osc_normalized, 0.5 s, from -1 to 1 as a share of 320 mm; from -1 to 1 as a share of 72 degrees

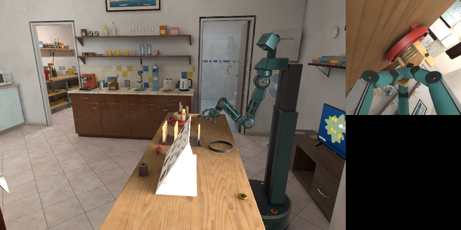R 521 -106 98, 83 -39 -39, 47 13 87, 4, tips 0 -6 149, 5 3 150, -17 10 152. Base. Camera 503 1736 635, 15 -95 -28, -99 -15 0

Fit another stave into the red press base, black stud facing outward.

[0.083, -0.183, 0.128, -0.429, 0.438, 0.285, 0.54, 0.000, 0.000, 0.000, 0.000, 0.000, 0.000, 0.000, 0.000, 0.000, 0.000, 0.000, 0.000]
